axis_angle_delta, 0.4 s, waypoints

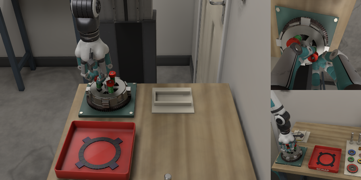R 482 -45 950, 0 0 -100, -70 -72 0, 19, tips 0 -17 146, 7 11 138, -1 16 142, -12 16 146, -8 -19 143. Base. Camera 1372 175 1562, -80 -8 -59, -7 100 -5

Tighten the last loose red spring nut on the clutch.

position: -0.4 0.3 0.0; rotation: 0.02 0.07 -1.00 3.4; gripper: 0.4; thumb: 0.0 2.0 -1.3; index: -1.9 -0.7 -1.2; middle: -0.3 -2.0 -1.1; ring: 1.3 -3.1 -2.4; little: 2.0 2.6 -1.8
base: -0.1 0.0 0.0
